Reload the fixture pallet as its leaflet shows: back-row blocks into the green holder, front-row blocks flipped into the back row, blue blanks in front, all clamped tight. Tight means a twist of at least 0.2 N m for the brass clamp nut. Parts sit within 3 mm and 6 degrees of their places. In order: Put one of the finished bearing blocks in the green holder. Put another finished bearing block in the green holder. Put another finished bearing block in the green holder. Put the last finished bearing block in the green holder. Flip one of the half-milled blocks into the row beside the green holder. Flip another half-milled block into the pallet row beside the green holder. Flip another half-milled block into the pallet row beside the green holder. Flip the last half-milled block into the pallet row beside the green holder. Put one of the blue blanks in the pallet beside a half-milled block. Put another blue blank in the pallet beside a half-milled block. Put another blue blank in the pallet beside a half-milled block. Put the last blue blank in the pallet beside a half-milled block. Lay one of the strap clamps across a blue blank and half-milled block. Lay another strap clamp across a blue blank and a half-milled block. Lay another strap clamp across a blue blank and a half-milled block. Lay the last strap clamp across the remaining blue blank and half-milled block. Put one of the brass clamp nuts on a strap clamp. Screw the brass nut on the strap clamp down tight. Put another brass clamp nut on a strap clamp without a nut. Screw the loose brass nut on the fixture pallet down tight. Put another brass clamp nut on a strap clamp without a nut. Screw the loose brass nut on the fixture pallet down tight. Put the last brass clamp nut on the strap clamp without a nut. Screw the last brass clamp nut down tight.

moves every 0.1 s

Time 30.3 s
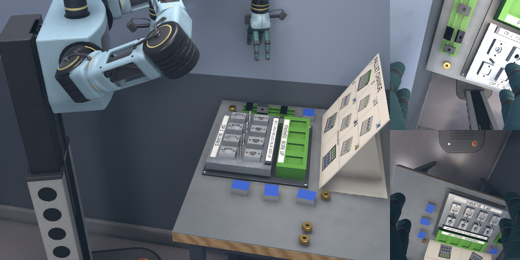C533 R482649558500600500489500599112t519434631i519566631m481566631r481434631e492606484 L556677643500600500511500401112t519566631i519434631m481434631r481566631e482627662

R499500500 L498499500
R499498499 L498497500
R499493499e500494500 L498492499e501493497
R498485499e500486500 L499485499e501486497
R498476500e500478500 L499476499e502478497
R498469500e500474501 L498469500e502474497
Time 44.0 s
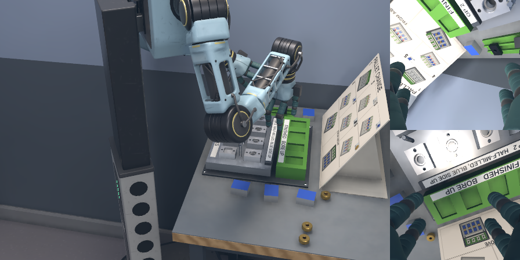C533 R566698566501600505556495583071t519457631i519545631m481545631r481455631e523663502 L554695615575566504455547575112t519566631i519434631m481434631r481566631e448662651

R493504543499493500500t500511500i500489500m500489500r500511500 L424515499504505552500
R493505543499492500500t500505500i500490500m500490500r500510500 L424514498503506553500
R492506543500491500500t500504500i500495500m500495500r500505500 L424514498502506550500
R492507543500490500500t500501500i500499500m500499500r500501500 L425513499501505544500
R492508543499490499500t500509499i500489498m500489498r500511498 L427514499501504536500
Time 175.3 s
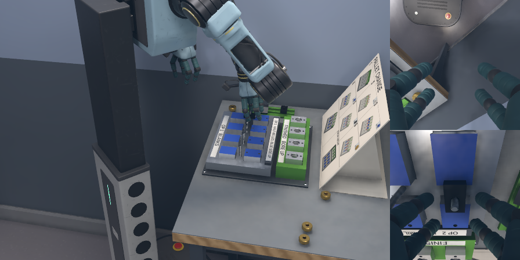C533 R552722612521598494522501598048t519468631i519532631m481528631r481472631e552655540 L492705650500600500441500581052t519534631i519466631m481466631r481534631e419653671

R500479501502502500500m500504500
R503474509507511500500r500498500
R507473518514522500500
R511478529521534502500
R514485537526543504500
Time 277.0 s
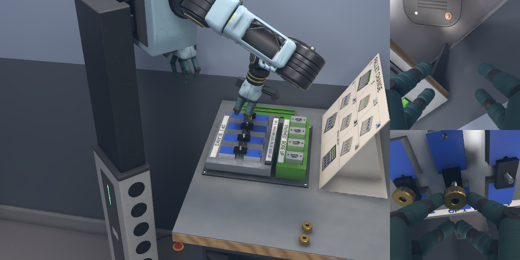C533 R540714597475596511461500408022t519482630i519519631m481507627r481493627e567635520 L492705650500600500441500581052t519534631i519466631m481466631r481534631e419653671

hold
hold
hold
R499500500
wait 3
R499501501500500501500
R499503502499500502500
R499506502
R499508501
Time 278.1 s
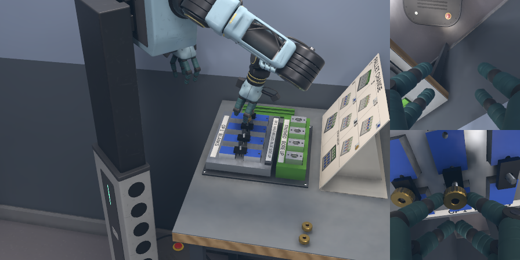C533 R540715597473596510461499408022t519482630i519519631m481507627r481493627e567635521 L492705649500600500441500581052t519534631i519466631m481466631r481534631e419653671

R499508499
R499506499
hold
hold
R499500500
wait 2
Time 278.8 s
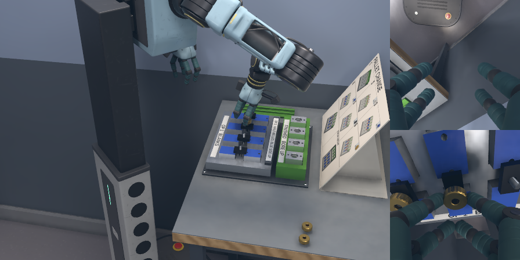C533 R540717597473596509461498408022t519482630i519519631m481507627r481493627e567636522 L492705649500600500441500581052t519534631i519466631m481466631r481534631e419653671

R499500500501509500500t500507498i500487495m500501500r500499500
R499499501502520499500t500506499i500488496m500502501r500498501
R501499502502539499500t500505499i500489496
R503499504501555499500m500502501r500498501
R505500504501567500500i500490497m500502501r500498501
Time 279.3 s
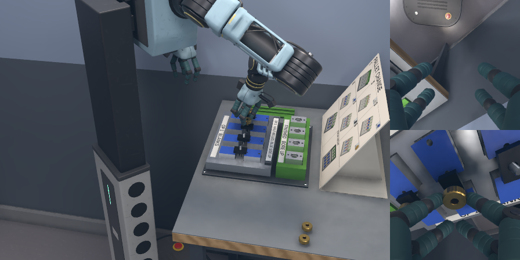C533 R540717598478596518438500422022t519481631i519519631m481509628r481491628e564637517 L492705650500600500441500581052t519534631i519466631m481466631r481534631e419653671

R507500503501572500500i500491497
R508500502501575500500
R508500500501575500500
R508500498501576500500
R508500496501576499500i500492497m500501500r500499500
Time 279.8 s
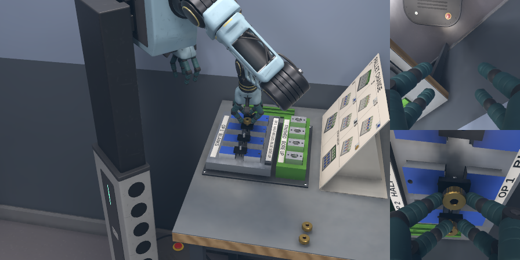C533 R545717600506596528402500521022t518480631i519519631m481511628r481489628e556644512 L492705650500600500441500581052t519534631i519466631m481466631r481534631e419653671

R507500494500576499500
R506499493500576499500
R504499491500576499500
R502500490500576499500
R500500490500576499500e469526525
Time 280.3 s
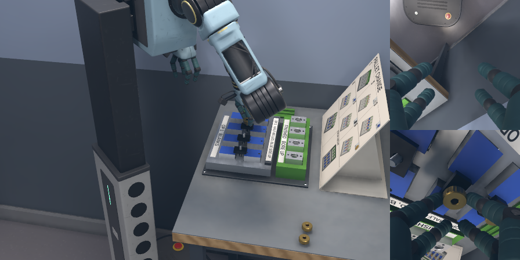C533 R548717597527596509471499596022t518481631i519519630m481511628r481489628e544656517 L492705650500600500441500581052t519534631i519466631m481466631r481534631e419653671

R498500490500576499500
R496499490499576499500
R494500490499576500500
R492500492499575500500
R491500493499575500500
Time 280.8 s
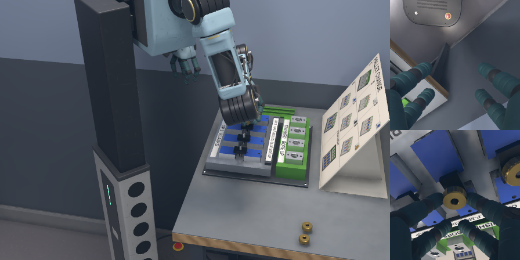C533 R547717592520596480570500571022t518481631i519519630m481511628r481489628e529665527 L492705650500600500441500581052t519534631i519466631m481466631r481534631e419653671

R490500495499575500500
R490500496499571500500
R492500497499552500500
hold
hold
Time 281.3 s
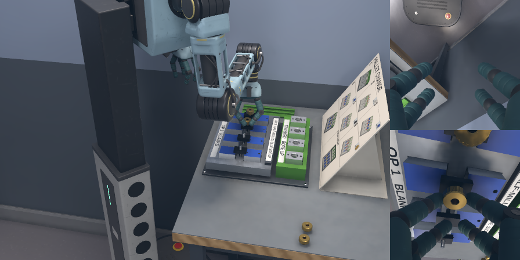C533 R544717591498596471600500494022t519481631i519519630m481511628r481489628e517668536 L492705650500600500441500581052t519534631i519466631m481466631r481534631e419653671

hold
R498500498500501499500
hold
hold
hold
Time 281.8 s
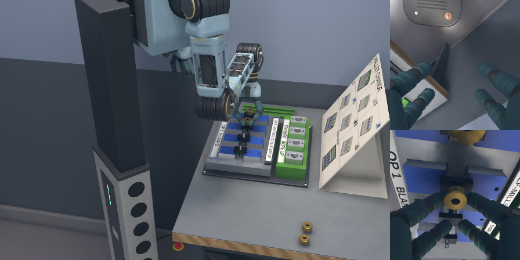C533 R543717591498596471600500490022t519482631i519520630m481511628r481489628e516668536 L492705650500600500441500581052t519534631i519466631m481466631r481534631e419653671

R500500499500491500500t500502499i500495499
R502500500501480500500t500499500i500499500
R504500500501461501500t500497500i500502500m500502500r500498500e522496485
R506500501502444501500t500496500i500504500m500505500r500495500e531493477
R507500502502433501500t500495500i500505500m500509501r500491501
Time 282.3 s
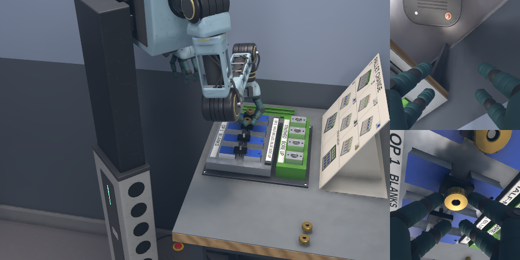C533 R545717592508596473596500526028t519479631i519523631m481513628r481487628e522667532 L492705650500600500441500581052t519534631i519466631m481466631r481534631e419653671

R507500503502428502500i500504500m500509502r500491502
R506501504501426502500i500501500m500508502r500492502
R505500505501425503500
R503500506501425503500m500504501r500496501
R502500507501425503500
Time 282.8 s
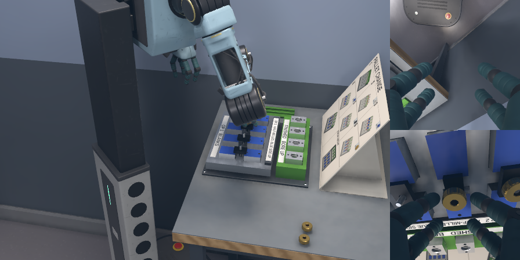C533 R548718594524597493526500597034t519475631i519525631m481523631r481477631e537661522 L492705650500600500441500581052t519534631i519466631m481466631r481534631e419653671

R500500508500425503500
R498500508500425503500
R496500508499425503500
R494499507499425503500
R492499506499425502500
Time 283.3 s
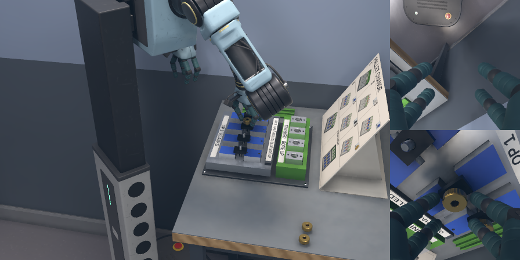C533 R547718598515598515428501569034t519475631i519525631m481525631r481475631e550652516 L492705650500600500441500581052t519534631i519466631m481466631r481534631e419653671

R491499504499425502500
R491500502498425501500
R491499501498425501500
R490499499498425500500
R490499497498425500500
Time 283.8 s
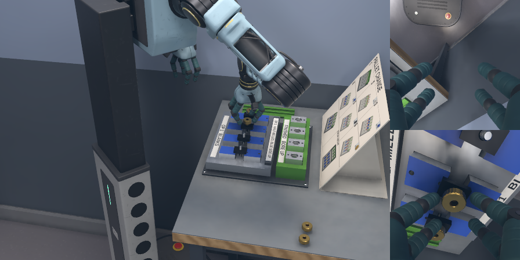C533 R542718599495598517405501470034t519475631i519525631m481525631r481475631e560643518 L492705650500600500441500581052t519534631i519466631m481466631r481534631e419653671

R491499495498425499500
R492499493498425499500
R494500492498425498500
R495500491499429498500
R497500493499449499500
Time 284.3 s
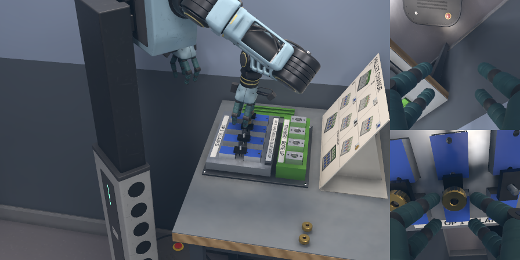C533 R539718596486599504479501402034t519475631i519525631m481525631r481475631e566638525 L492705650500600500441500581052t519534631i519466631m481466631r481534631e419653671

R499499495499471500500
hold
R499499499500496500500
hold
hold
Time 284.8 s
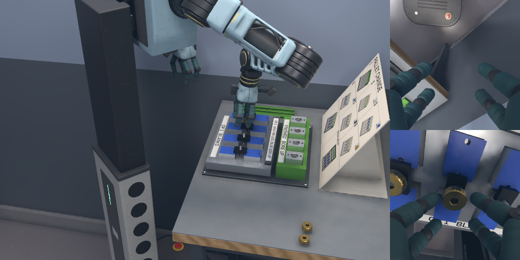C533 R539718595486599499504500400034t519475631i519525631m481525631r481475631e567637527 L492705650500600500441500581052t519534631i519466631m481466631r481534631e419652671

R499500499500501500500t500504500i500495500m500495500r500505500
R499500499500502500500
R499500500500505500500t500504500i500495500m500495500r500505500
R499499501500508500500t500504500i500495500m500495500r500505500
R500499502500515500500t500504500i500495500m500496500r500504500
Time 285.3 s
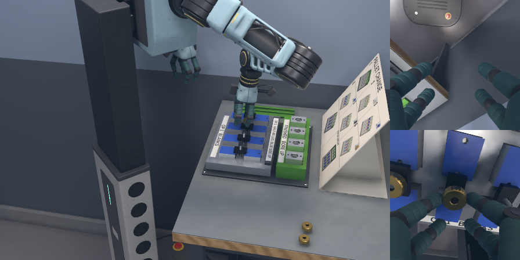C533 R539718595486599500498500400024t519480631i519520631m481518631r481481631e567637526 L492705650500600500441500581052t519534631i519466631m481466631r481534631e419653671

R500499503500525500500t500502499i500496499m500497499r500503499
R501500505500541500500t500504498i500492497m500494497r500506497
R503500506500555499500
R505500507500565499500t500506498i500491497m500494498r500506498
R506500506500570499500t500506499
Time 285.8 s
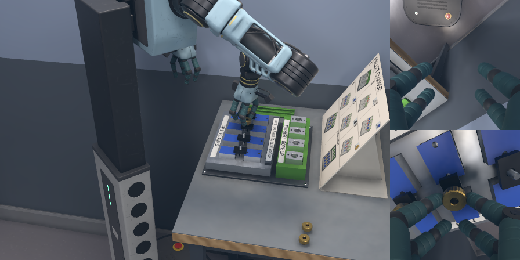C533 R540718598489599507444500417022t519480630i519519631m481512628r481488628e564640523 L492705650500600500441500581052t519534631i519466631m481466631r481534631e419653671

R507500505501572500500m500498500r500502500
R509499503501572500500
R509499501501572500500
R509500499500572500500
R509500497500573500500
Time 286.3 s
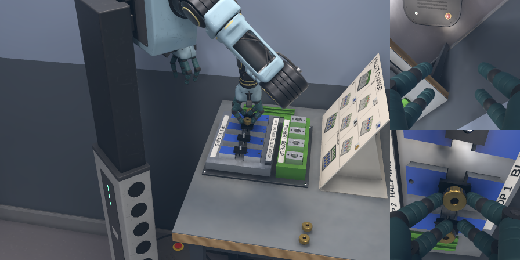C533 R544718600500599514400500503022t518481631i519519631m481510628r481490628e558646519 L492705650500600500441500581052t519534631i519466631m481466631r481534631e419653671

R508500495500573499500
R507500493500573499500
R506500491500572499500
R504500490500572499500
R502500489500572500500
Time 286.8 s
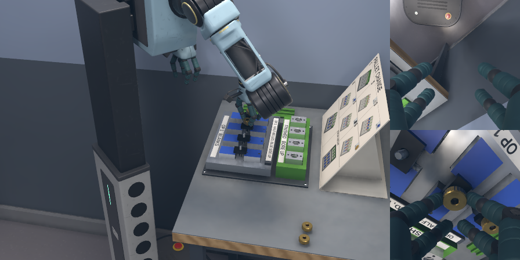C533 R548718597513599506460500592022t518481631i519519631m481510628r481490628e549653518 L492705650500600500441500581052t519534631i519466631m481466631r481534631e419653671

R500500489500572500500
R498500489500572500500
R496500489500573499500
R494500490499573499500
R492500491499572500500
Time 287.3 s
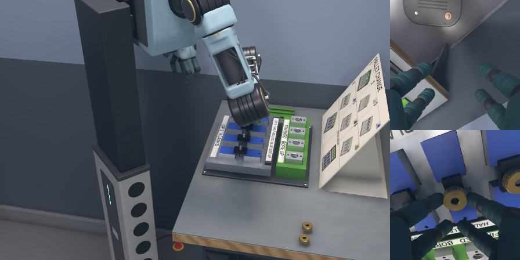C533 R548718593511599492558500581022t518481631i519519631m481510628r481490628e537661520 L492705650500600500441500581052t519534631i519466631m481466631r481534631e419653671

R491500493500572500500e467515512
R490500494500572500500
R489500496500572499500
R488500498499572500500
R488500500499572500500
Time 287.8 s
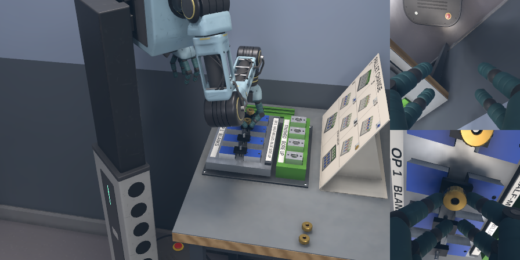C533 R544718591499599487600500493022t518481631i519519631m481510628r481490628e522666525 L492705650500600500441500581052t519534631i519466631m481466631r481534631e419653671

R489500503499572500500
R490500504499572500500
R491500506499572499500e458501524
R493500507500572499500e459498525
R495500508500572499500e459495527
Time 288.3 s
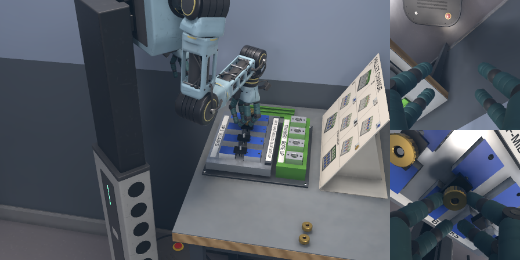C533 R540718593488599494546500411022t518481631i519519631m481510628r481490628e504668534 L492705650500600500441500581052t519534631i519466631m481466631r481534631e419653671

R497500508500568500500e461493528
R498500506500549500500
hold
R499500500499511499500
hold
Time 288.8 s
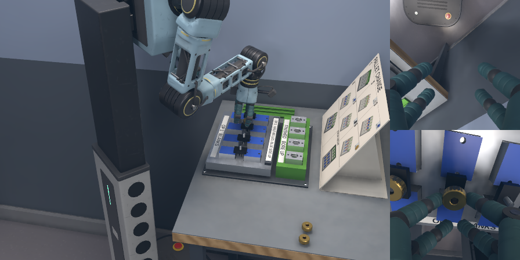C533 R539718595486599501495500400022t519481631i519519631m481510628r481490628e493666541 L492705650500600500441500581052t519534631i519466631m481466631r481534631e419653671

hold
hold
hold
R499499498501491500500t500503499i500496499
R499499497501480500500t500499500i500500499
R500499494501461500500t500498500i500502500m500502500r500498500
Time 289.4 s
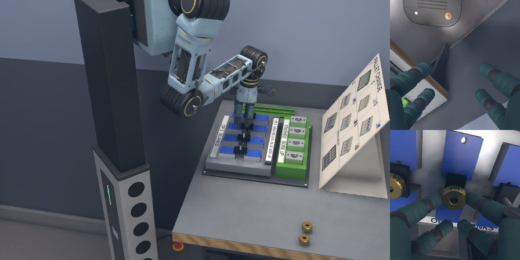C533 R539718595486599500501500400024t519479631i519519631m481510628r481490628e494666540 L492705650500600500441500581052t519534631i519466631m481466631r481534631e419652671

R502500492500445500500t500496500i500504500m500505500r500495500
R504500491500434500500t500494500i500506500m500510501r500490501e541505473
R506500491500430501500t500497500m500511502r500489502e545503472
R507500491500428501500i500502500m500509502r500491502e546500473
R508500492500427501500e545497475
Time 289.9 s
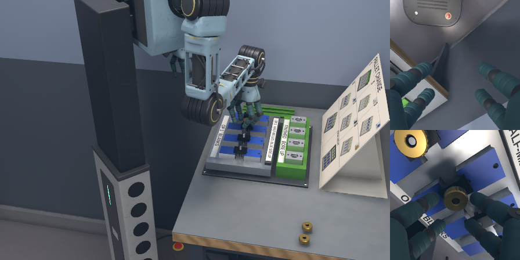C533 R541718592492599489578499437035t519474631i519525631m481521630r481479630e509668531 L492705650500600500441500581052t519534631i519466631m481466631r481534631e419652671

R509500494500427501500m500504501r500497501e545494478
R509500496500427501500r500498501
R509500498500427501500
R509500500500427500500
R509500503500428500500
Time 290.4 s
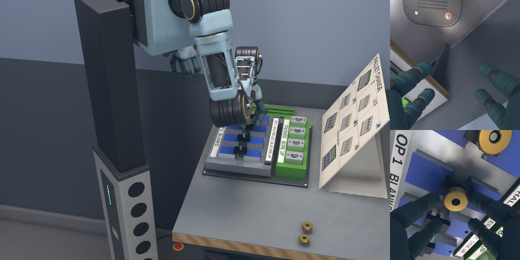C533 R545718591504599487597499525034t519475631i519525631m481525631r481476631e527665523 L492705650500600500441500581052t519534631i519466631m481466631r481534631e419652671

R508499505500428500500
R507499506500428501500
R505500507499428501500
R503500508500427501500
R501500509500427500500
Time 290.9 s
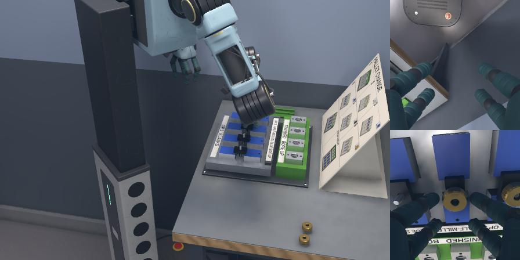C533 R548718595514599497519500598034t519475631i519525631m481525631r481475631e541658520 L492705650500600500441500581052t519534631i519466631m481466631r481534631e419652671

R498499509500427500500
R496499509500428500500
R494499508500428501500
R493499507500428501500
R492500505500427501500
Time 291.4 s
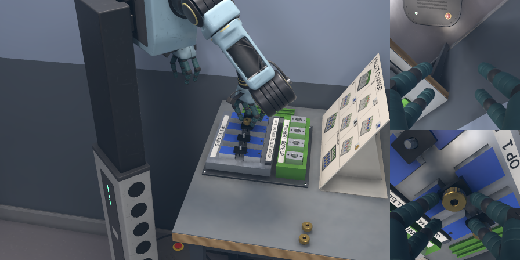C533 R547718598511599509432500574034t519475631i519525631m481525631r481475631e552651518 L492705650500600500441500581052t519534631i519466631m481466631r481534631e419652671

R491499504500427500500
R490499501500427500500
R489499500500427500500
R490500498500428501500
R490500496500428501500
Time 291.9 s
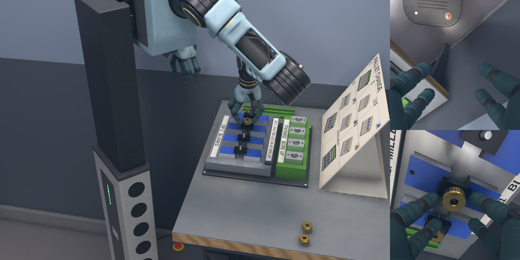C533 R542718599496599513405500470034t519475631i519525631m481525631r481475631e560644520 L492705650500600500441500581052t519534631i519466631m481466631r481534631e419652671

R491500494500427500500
R492499493500431500500
R495499494500450500500
R497499496500472501500
hold
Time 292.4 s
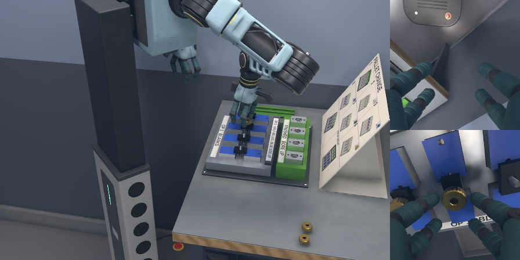C533 R540718597488599506457500410034t519475631i519525631m481525631r481475631e565639524 L492705650500600500441500581052t519534631i519466631m481466631r481534631e419652671

hold
hold
hold
R499500500500501499500t500505500i500496500m500495500r500505500
R499500500500502499500
R499500500500504500500t500505500i500496500r500506500
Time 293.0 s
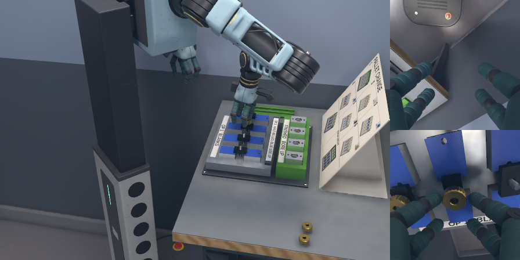C533 R540718597487599506460500408030t519477631i519523631m481523631r481477631e565639524 L492705650500600500441500581052t519534631i519466631m481466631r481534631e419652671

R500500500500508500500t500505500i500496500m500495500r500506500
R501500501500515500500t500501500i500496500m500495500r500504500
R502500502500525500500t500499500i500496500
R503500503500541500500t500504499i500496499m500497499r500504499
R505500504500555500500t500507498i500493498m500494498r500508497
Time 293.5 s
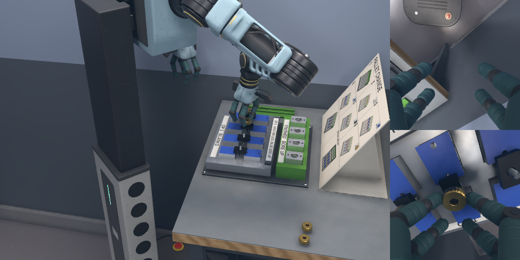C533 R540718598489599509437500422024t519479631i519519631m481516631r481484631e564641523 L492705650500600500441500581052t519534631i519466631m481466631r481534631e419652671

R507499504500565500500r500507497
R508499503500569500500t500508498i500492497m500495498r500506498
R509500501501571499500t500507498r500503499
R509500499501572499500
R508500497500572499500
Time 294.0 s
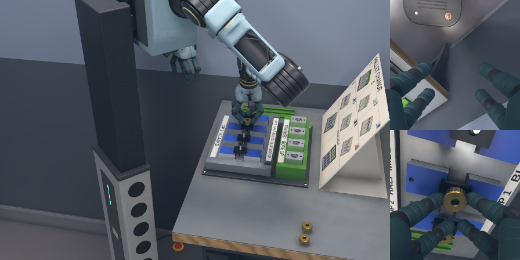C533 R544719600501599514400500507022t518481631i519519631m481510628r481492628e558646519 L492705650500600500441500581052t519534631i519466631m481466631r481534631e419652671

R508499495500572500500
R507499493500572500500
R506499492500572499500
R504500491500572499500
R502500490500572499500
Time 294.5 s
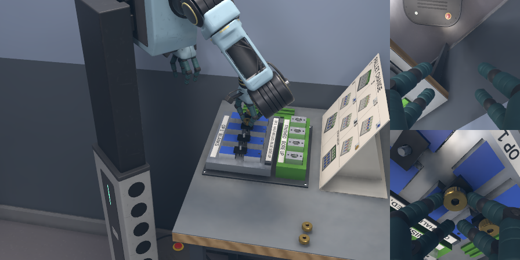C533 R548719597512599506453500588022t518481631i519520631m481510628r481492628e549653518 L492705650500600500441500581052t519534631i519466631m481466631r481534631e419652671

R500500489500572499500
R498499489500572499500
R496499490500572499500e473517508
R494499491500572500500
R493500492500572500500
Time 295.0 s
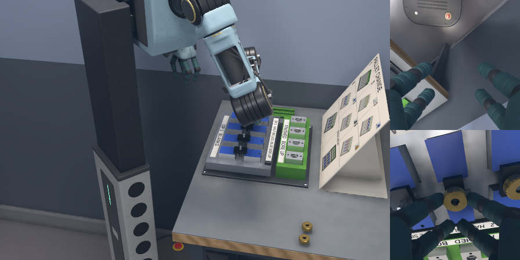C533 R548719593512599493551500586022t518481631i519520631m481510628r481492628e538661520 L492705650500600500441500581052t519534631i519466631m481466631r481534631e419653671

R491500493500572500500
R490500495500572499500
R490499496499572499500
R489499498499572500500
R489500500500572500500
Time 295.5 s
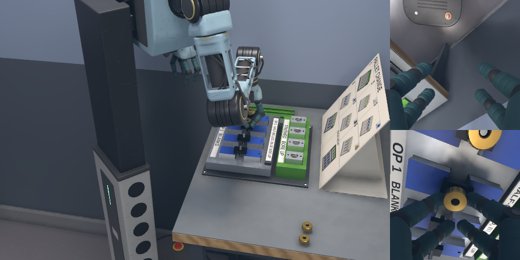C533 R544719591500599486600500502022t518481631i519520631m481510628r481492628e522667525 L492705650500600500441500581052t519534631i519466631m481466631r481534631e419653671

R490500502500571500500e459506519
R491500504499571499500e459504521
R492499506499571499500e459501523
R493499507499572499500e458499525
R495499508500572500500
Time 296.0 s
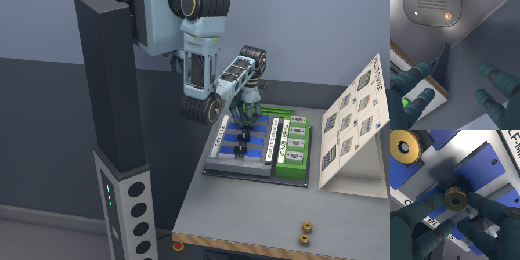C533 R540719593488599493554500416022t518481631i519520631m481510628r481492628e504668533 L492705650500600500441500581052t519534631i519466631m481466631r481534631e419653671

R496500508500568500500
R498500505500549500500
hold
hold
R499499499500503499500
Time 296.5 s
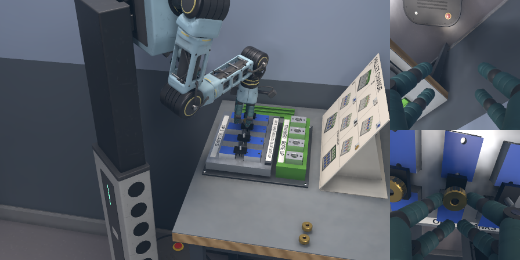C533 R539719596485599501494500400022t518481631i519519631m481510628r481492628e493666541 L492705650500600500441500581052t519534631i519466631m481466631r481534631e419653671

hold
hold
hold
R499499498500490500500t500503499i500496499
R499499496500480500500t500501500i500501500
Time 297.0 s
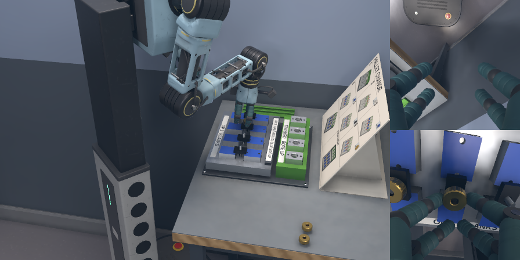C533 R539719596486599501494500400023t518481631i519519631m481510628r481492628e493666541 L492705650500600500441500581052t519534631i519466631m481466631r481534631e419653671

R500499494500461500500t500498500i500502500m500502500r500498500e524505481
R501499492500445500500t500496500i500504500m500505500r500495500e534506475
R503500490500433500500t500493500i500506500m500510501r500488501e541505471
R505500490500428500500t500496500i500506500m500511502r500487502e544502472
R507500491500426501500i500502500m500509502r500489502
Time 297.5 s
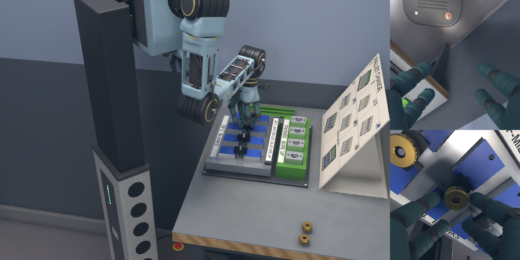C533 R540718593490599491563499422035t519474631i519526631m481518629r481483629e506668532 L492705650500600500441500581052t519534631i519466631m481466631r481534631e419653671

R508500492500426501500m500506502
R509500494500425501500m500504501r500496501
R510500496500426501500i500499500
R510500498500426501500
R510500500500426501500
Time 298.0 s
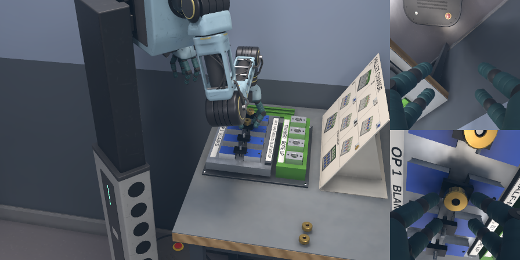C533 R544718591502599486600499506035t519475631i519526631m481524631r481476631e524666525 L492705650500600500441500581052t519534631i519466631m481466631r481534631e419653671

R509500503500426501500r500499500
R508500505500426501500
R506500507500426500500
R504500508500427500500
R502500508500427500500
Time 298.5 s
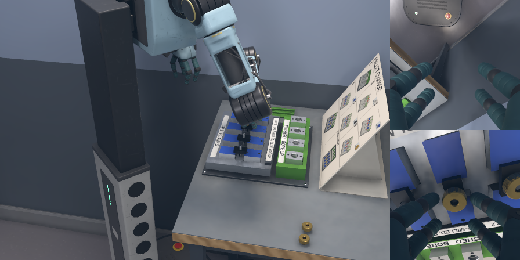C533 R548719594514599495534500594035t519475631i519525631m481525631r481475631e539660520 L492705650500600500441500581052t519534631i519466631m481466631r481534631e419653671

R500499508500426501500
R498499509500426501500e531479494
R496499509500426501500
R494500508500426500500
R493499507500426500500
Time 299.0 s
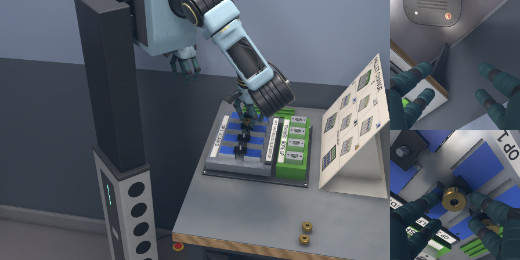C533 R547719598511599509436500577035t519475631i519525631m481525631r481475631e551652519 L492705650500600500441500581052t519534631i519466631m481466631r481534631e419653671

R491499504500426500500
R490499503500427500500
R489499501500427501500
R489500499500426501500
R490500497500426500500
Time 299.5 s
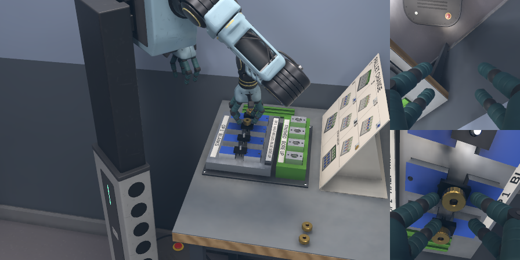C533 R543719599498599514401500483035t519475631i519525631m481525631r481475631e560644520 L492705650500600500441500581052t519534631i519466631m481466631r481534631e419653671

R491500495500426500500
R492499493500426500500
R493499492500430500500
R495499494500449501500
hold
